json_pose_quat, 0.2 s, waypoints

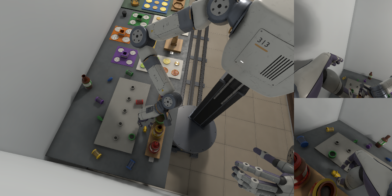R 450 -219 43, 20 15 -97, 62 -79 0, 14, tips 15 26 125, 15 68 126, 6 43 74, -10 40 66, -21 39 60. L 425 113 414, -9 -85 -52, -85 34 -41, 96, tips 15 11 123, 21 -104 125, 4 -104 125, -13 -105 122, -28 -103 103. Base. Camera 662 -72 860, -37 -27 -89, -67 74 5
{"right": {"position": [0.450, -0.219, 0.043], "rotation": [0.040, -0.937, -0.325, -0.118], "gripper": 0.014, "thumb": [0.015, 0.026, 0.125], "index": [0.015, 0.068, 0.126], "middle": [0.006, 0.043, 0.074], "ring": [-0.010, 0.040, 0.066], "little": [-0.021, 0.039, 0.060]}, "left": {"position": [0.425, 0.113, 0.414], "rotation": [0.270, 0.405, -0.772, 0.410], "gripper": 0.096, "thumb": [0.015, 0.011, 0.123], "index": [0.021, -0.104, 0.125], "middle": [0.004, -0.104, 0.125], "ring": [-0.013, -0.105, 0.122], "little": [-0.028, -0.103, 0.103]}, "base": [0.000, 0.000, 0.000]}

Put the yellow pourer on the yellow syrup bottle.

{"right": {"position": [0.453, -0.218, 0.028], "gripper": 0.009, "thumb": [0.015, 0.032, 0.125], "index": [0.015, 0.062, 0.126]}, "left": {"index": [0.021, -0.103, 0.125], "middle": [0.004, -0.105, 0.125]}}
